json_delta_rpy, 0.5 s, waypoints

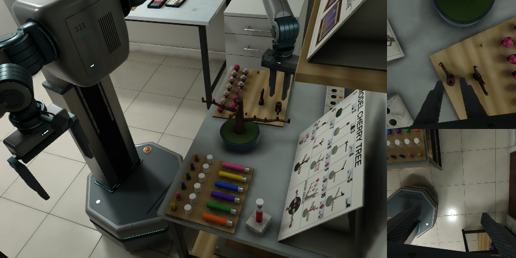R 382 -399 288, 0 0 -100, 0 -100 0, 128. L 628 313 94, 0 -1 -100, -100 1 0, 35. Camera 950 -576 868, -46 54 -71, 82 55 -11

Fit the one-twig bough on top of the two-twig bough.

{"right": {"position": {"x": 0.1, "y": -0.1, "z": -0.2}}, "left": {"position": {"x": 2.8, "y": 8.7, "z": -63.3}, "rotation": {"roll": 0.6, "pitch": 0.4, "yaw": 0.4}}}
